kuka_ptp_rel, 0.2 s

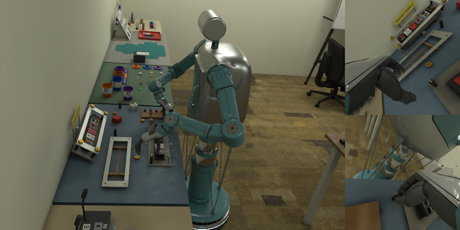R joints 36 38 -63 110 79 -82 -78, 265 -111 40, 0 -1 -100, -71 70 -1, 10, tips 15 35 125, 21 60 126, 4 59 126. L joints -16 66 0 129 35 -58 43, 381 359 122, 0 0 -100, -100 1 0, 73, tips 15 -3 124, 21 -91 126, 4 -91 125. Torso joints 348. Base. Camera 425 1585 1023, -10 -87 -49, -99 6 9

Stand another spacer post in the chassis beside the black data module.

R: GRIP(0.0)
R: SET_thumb({thumb_x -0.2, thumb_y -1.0, thumb_z -0.6})
R: SET_index({index_x 0.1, index_y 1.9, index_z 0.4})
R: SET_middle({middle_x 0.0, middle_y 1.0, middle_z 0.2})
L: PTP_REL {A1 0.06, A2 -0.01, A3 -0.05, A4 0.00, A5 -0.01, A6 -0.03, A7 0.00}
